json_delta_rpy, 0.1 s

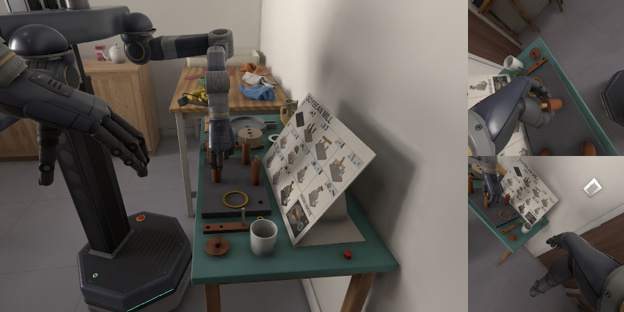R 440 -510 1094, 0 0 -100, 82 57 0, 96, tips 15 -12 123, 21 106 124, 4 106 125, -13 107 122, -28 104 102. L 458 -66 845, -10 26 -96, -35 90 28, 24, tips 16 -28 124, 24 -67 125, 6 -68 125, -10 -41 57, -21 -41 52. Base. Camera 707 -766 1301, -23 83 -51, 97 26 -1

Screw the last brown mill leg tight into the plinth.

{"left": {"position": {"x": 0.1, "y": 0.6, "z": 0.0}, "rotation": {"roll": 0.0, "pitch": 0.4, "yaw": -11.3}, "grip": 0.09}}
